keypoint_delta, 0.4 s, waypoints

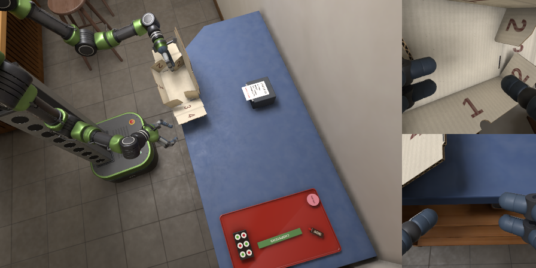R -232 1083 407, 75 63 20, 30 -6 -95, 57, tips 0 -39 138, 12 35 137, -12 35 137. L -245 1045 753, 32 77 -55, 21 -63 -75, 60, tips 0 39 138, 12 -38 140, -12 -38 139. Base. Camera 1137, -8 93 34, 100 9 0

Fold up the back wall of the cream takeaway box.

R504424587500514469484513497t500509492i500493493m500493493 L501511502500490491497503500t500500500i500484501 B500500500
